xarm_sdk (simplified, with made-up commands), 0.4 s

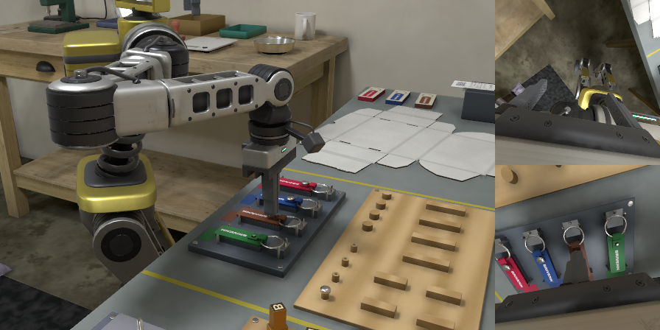R 197 -397 43, 2 -2 -100, -68 -74 0, 0. L 178 217 301, 0 0 -100, 0 -100 0, 110. Base. Camera -52 -1162 457, 24 89 -39, 96 -26 0
right.set_servo_cartesian([197.1, -397.1, 42.7, -179.9, -1.8, -42.5])
right.set_gripper_position(0)
left.set_servo_cartesian([178.1, 217.2, 301.3, 179.8, -0.1, 0.0])
left.set_gripper_position(850)
base.move(0.0, 0.0, 0.0)

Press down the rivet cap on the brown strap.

right.set_servo_cartesian([196.4, -409.1, 58.2, -179.9, -0.1, -42.5])
left.set_servo_cartesian([179.9, 214.2, 302.6, 180.0, 0.0, 0.0])
